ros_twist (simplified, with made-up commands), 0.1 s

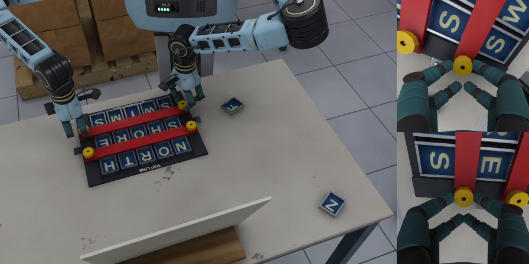R 365 -301 44, 0 0 -100, 92 38 0, 22, tips 18 -18 130, 19 20 131, -19 8 127, -19 -5 127. L 257 8 43, 0 1 -100, -75 -66 0, 23, tips 19 19 131, 19 -20 131, -19 -9 128, -19 9 128. Base. Camera 1066 32 900, -63 1 -78, 2 100 0

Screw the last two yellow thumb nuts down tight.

right_twist: {linear: {x: 0.000, y: 0.000, z: 0.000}, angular: {x: 0.00, y: 0.00, z: 0.00}}
right_gripper: {position: 0.008}
right_thumb: {thumb_x: 0.000, thumb_y: -0.017, thumb_z: 0.001}
right_index: {index_x: 0.000, index_y: 0.031, index_z: 0.006}
right_middle: {middle_x: 0.000, middle_y: 0.025, middle_z: 0.007}
right_ring: {ring_x: 0.000, ring_y: -0.028, ring_z: 0.007}
left_twist: {linear: {x: 0.000, y: 0.005, z: 0.000}, angular: {x: 0.00, y: 0.00, z: 0.00}}
left_gripper: {position: 0.009}
left_thumb: {thumb_x: 0.000, thumb_y: 0.000, thumb_z: 0.000}
left_index: {index_x: 0.000, index_y: -0.011, index_z: 0.000}
left_middle: {middle_x: 0.000, middle_y: -0.009, middle_z: 0.001}
left_ring: {ring_x: 0.000, ring_y: 0.009, ring_z: 0.002}
cmd_vel: {linear: {x: 0.000, y: 0.000}, angular: {z: 0.00}}
